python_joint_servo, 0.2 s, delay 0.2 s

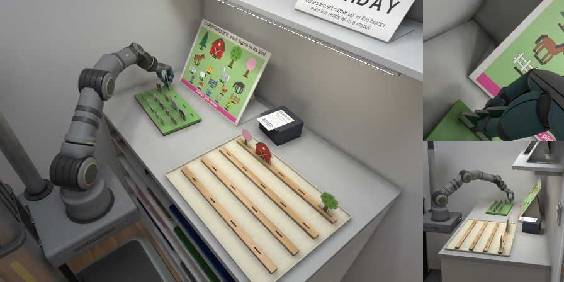R joints -39 46 7 60 -47 51 70, 563 364 53, 10 1 -100, 99 -7 10, 0, tips 12 33 105, 17 46 106, 3 46 105. Torso joints 455. Base. Camera 41 -696 769, 43 59 -68, 80 -59 -1
arm.servo_j([-0.686, 0.809, 0.125, 1.046, -0.812, 0.887, 1.225])
arm.gripper.move(0.000)
arm.move_thumb(0.012, 0.033, 0.105)
arm.move_index(0.017, 0.046, 0.106)
arm.move_middle(0.003, 0.046, 0.105)
torso.move(0.455)
base.move(0.000, 0.000, 0.000)

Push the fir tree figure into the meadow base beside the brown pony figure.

arm.gripper.move(0.008)
arm.move_thumb(0.012, 0.028, 0.105)
arm.move_index(0.017, 0.051, 0.106)
arm.move_middle(0.003, 0.051, 0.105)
